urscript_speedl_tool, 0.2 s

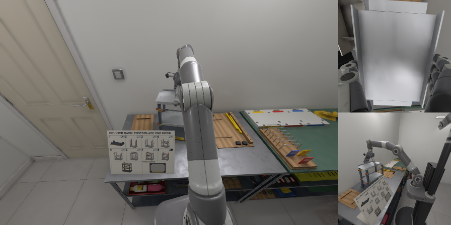R 61 434 715, -11 99 -1, 16 3 99, 152, tips 0 -105 169, 30 102 170, 0 104 170, -30 104 169. Base. Camera 805, 0 64 77, 100 0 0

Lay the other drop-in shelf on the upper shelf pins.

speedl(in_tool([-0.076, -0.005, -0.002, 0.05, -0.04, -0.01]), a=5)
rq_move(0)
set_thumb([0.000, 0.000, 0.000])
set_index([0.000, 0.000, 0.000])
set_middle([0.000, 0.000, 0.000])
set_ring([0.000, 0.000, 0.000])
set_base([0.000, 0.000, 0.00])
